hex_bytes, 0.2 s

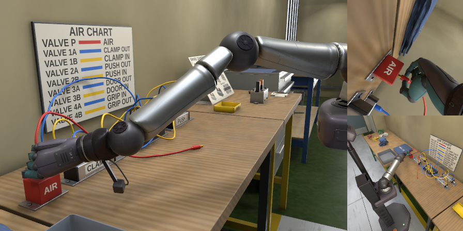R -323 281 674, -72 26 64, -64 9 -76, 2, tips 17 34 106, 18 57 108, 6 45 63, -10 44 56, -22 42 51. Base. Camera 366, 0 24 97, 100 2 0

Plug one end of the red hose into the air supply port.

80E7FB7FE800800800FFF80180A8038017FD7FE800800800800800800800800800800800800
